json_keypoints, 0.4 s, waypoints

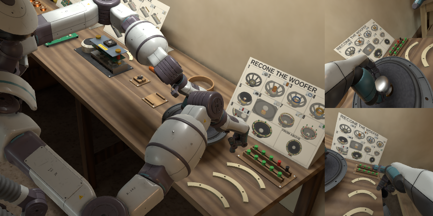R 775 -357 210, -1 0 -100, 100 -1 -1, 0, tips 78 106 107, 24 74 157, 9 55 93. L 779 -68 124, 1 1 -100, -100 9 -1, 47, tips 21 -21 153, 30 -92 155, 6 -85 154. Base. Camera 215 -1285 1172, 26 75 -60, 95 -30 3
{"right": {"points": [775.2, -357.6, 329.7, 764.6, -357.4, 209.8, 784.6, -357.6, 209.7], "thumb": [77.8, 106.1, 107.4], "index": [23.5, 73.9, 157.1], "middle": [8.6, 54.5, 93.0]}, "left": {"points": [776.9, -68.8, 243.7, 745.0, -65.2, 123.3, 812.0, -71.1, 124.1], "thumb": [21.2, -20.6, 153.1], "index": [29.6, -91.7, 154.5], "middle": [5.9, -84.7, 154.1]}, "base": [0.0, 0.0, 0.000]}

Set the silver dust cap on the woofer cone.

{"right": {"points": [774.8, -358.0, 330.1, 764.2, -357.7, 210.2, 784.2, -357.9, 210.1], "thumb": [35.9, 52.2, 96.8], "index": [23.0, 69.2, 156.1], "middle": [8.6, 54.6, 93.0]}, "left": {"points": [776.4, -68.8, 233.4, 752.3, -66.2, 113.0, 804.8, -70.9, 113.9], "thumb": [22.3, -29.4, 152.2], "index": [29.2, -84.0, 153.4], "middle": [6.1, -83.1, 153.7]}, "base": [0.1, -0.1, -0.001]}
